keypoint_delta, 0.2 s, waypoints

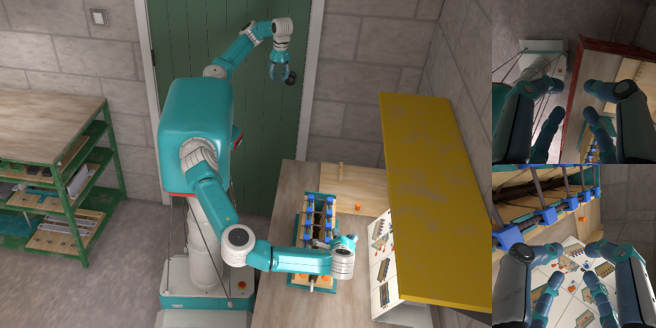R 321 1080 965, 21 50 84, 84 -53 10, 35, tips 0 -25 123, 24 0 123, 0 24 123, -25 0 123. L 149 874 1690, 0 100 0, 71 0 70, 34, tips 0 23 123, 24 0 123, 0 -24 123, -24 0 124. Base. Camera 1287, 1 62 78, 100 -1 0

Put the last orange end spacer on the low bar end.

R519504533503515487488513499t500500500i499500500m500501500r500500500 L500500500497500497503500504t500500500i500500500m500499500r500500500 B500500500
